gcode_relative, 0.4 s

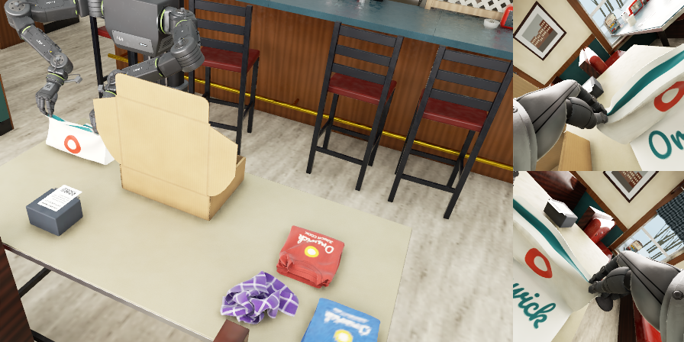R 523 -109 147, 23 3 -97, 96 14 23, 0, tips 14 34 106, 20 44 106, 2 40 106, -11 38 102, -24 40 92. L 532 120 148, 23 -1 -97, -97 1 -23, 0, tips 13 -33 105, 18 -41 105, 3 -39 106, -11 -38 103, -24 -40 92. Base. Camera 1652 1150 1031, -77 -27 -58, -39 92 9

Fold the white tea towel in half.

T1 G91 G1 X-30.9 Y1.0 Z-10.9 A0.5 B-2.7 C1.3 S0.0
T2 G91 G1 X-37.7 Y1.5 Z-8.3 A-0.1 B-2.8 C-3.0 S0.6
